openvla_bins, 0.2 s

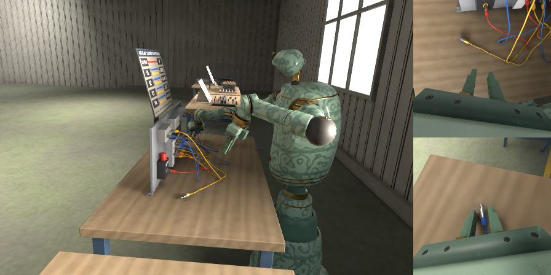R -100 -16 2087, -31 62 72, 89 -7 45, 25. L 79 47 1195, -40 82 41, 44 -22 87, 25. Base. Camera 1429, 4 -96 -27

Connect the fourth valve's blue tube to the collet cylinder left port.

128 134 129 128 128 128 59 128 128 128 128 128 128 57 128 128 128
